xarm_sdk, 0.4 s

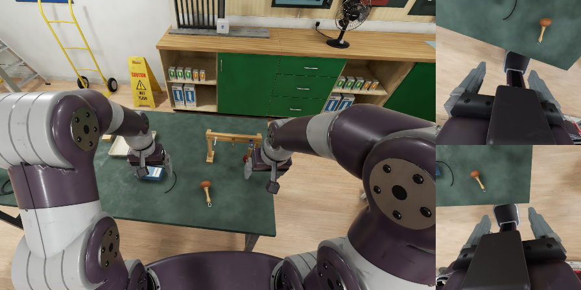R 351 -152 386, 20 3 -98, -2 -100 -3, 83. L 402 198 335, 0 0 -100, 0 -100 0, 94. Base. Camera 19 -3 903, 66 -3 -75, -4 -100 0
right.set_servo_cartesian([351.1, -151.8, 386.0, -178.2, -11.6, -1.4])
right.set_gripper_position(754)
left.set_servo_cartesian([401.5, 197.7, 335.4, 179.8, -0.3, 0.0])
left.set_gripper_position(850)
base.move(0.0, 0.0, 0.0)

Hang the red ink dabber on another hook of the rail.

right.set_servo_cartesian([397.5, -153.2, 342.2, -175.1, -28.1, -4.2])
right.set_gripper_position(672)
left.set_servo_cartesian([320.2, 237.2, 320.3, 180.1, 0.1, 0.0])
base.move(0.1, 0.1, 0.0)
